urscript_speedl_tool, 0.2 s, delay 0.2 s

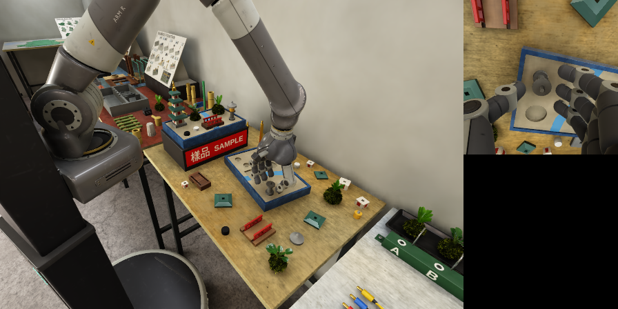R 130 497 578, -4 100 5, -60 -6 80, 44, tips 0 -34 176, 30 33 178, 0 33 178, -30 33 178. Base. Camera 581, 0 56 83, 100 0 0

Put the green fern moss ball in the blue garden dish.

speedl(in_tool([-0.175, -0.116, -0.073, 0.06, 0.01, 0.20]), a=5)
rq_move(143)
set_thumb([0.000, 0.000, 0.000])
set_index([0.000, 0.000, 0.000])
set_middle([0.000, 0.000, 0.000])
set_ring([0.000, 0.000, 0.000])
set_base([0.000, 0.000, 0.00])
